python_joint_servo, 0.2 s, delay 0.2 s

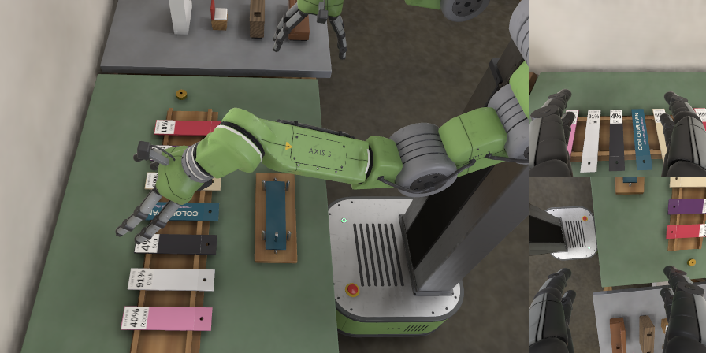R joints -2 -61 87 95 120 154 121, 344 -168 212, 10 9 -99, 99 -5 9, 126, tips 18 -74 147, 18 74 147, -18 74 147, -18 -74 147. L joints 5 -12 60 66 30 -81 104, 668 225 215, 72 -5 -70, -6 -100 0, 126, tips 18 74 147, 18 -74 147, -18 -74 147, -18 74 147. Torso joints 766. Base. Camera 476 651 931, -3 -55 -84, -100 2 3
right.servo_j([-0.028, -1.067, 1.515, 1.666, 2.096, 2.693, 2.120])
right.gripper.move(0.126)
right.move_thumb(0.018, -0.074, 0.147)
right.move_index(0.018, 0.074, 0.147)
right.move_middle(-0.018, 0.074, 0.147)
right.move_ring(-0.018, -0.074, 0.147)
left.servo_j([0.095, -0.204, 1.040, 1.147, 0.525, -1.407, 1.820])
left.gripper.move(0.126)
left.move_thumb(0.018, 0.074, 0.147)
left.move_index(0.018, -0.074, 0.147)
left.move_middle(-0.018, -0.074, 0.147)
left.move_ring(-0.018, 0.074, 0.147)
torso.move(0.766)
base.move(0.000, 0.000, 0.000)

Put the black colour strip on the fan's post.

right.servo_j([-0.028, -1.067, 1.513, 1.666, 2.097, 2.693, 2.120])
left.servo_j([0.098, -0.193, 1.041, 1.138, 0.514, -1.443, 1.857])
